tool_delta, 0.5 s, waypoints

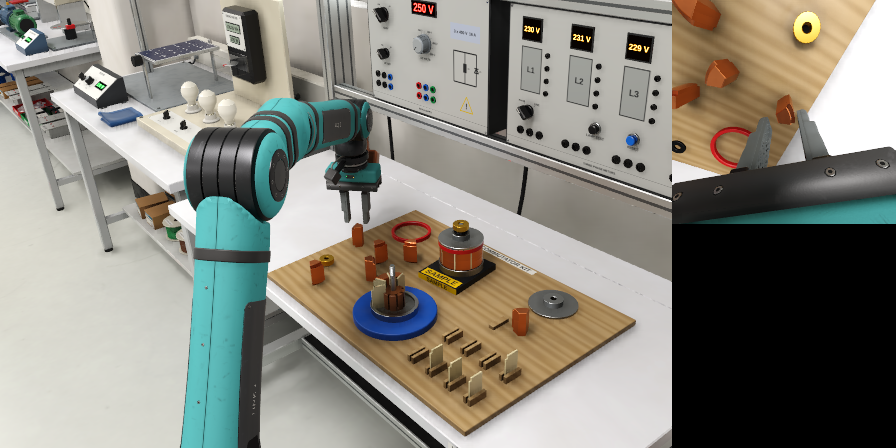R -17 711 1352, 0 100 -1, -96 0 29, 32. Camera 796, -4 47 88, 100 9 0

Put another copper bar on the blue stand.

R499500504500499500500
